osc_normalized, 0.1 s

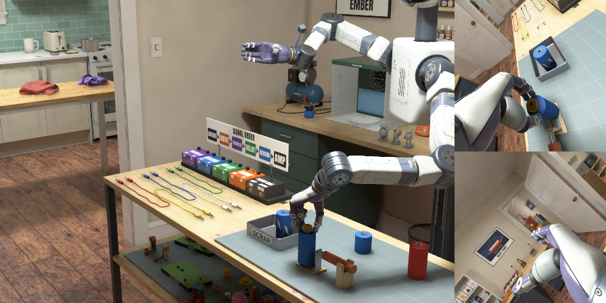R 599 -116 568, 49 87 7, 86 -50 14, 96, tips 15 -12 123, 21 106 124, 4 106 125, -13 107 122, -28 104 102. L 536 449 137, -1 1 -100, -64 77 1, 35, tips 15 -22 124, 23 -72 126, 6 -71 125, -10 -40 65, -22 -40 57. Base. Camera 884 2024 827, -7 -96 -28, -100 8 -1

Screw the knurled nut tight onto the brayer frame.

[0.000, 0.000, 0.000, 0.000, 0.000, 0.000, -1.00, 0.000, 0.000, 0.000, 0.000, 0.000, 0.000, 0.000, 0.000, 0.000, 0.000, 0.000, 0.000, 0.000, 0.000, 0.000, 0.001, -0.004, 0.004, -0.001, 0.000, 0.300, 0.28, 0.000, 0.000, 0.000, 0.000, 0.000, 0.000, 0.000, 0.000, 0.000, 0.000, 0.000, 0.000, -0.004, -0.001, 0.007, 0.000, 0.000, 0.000]
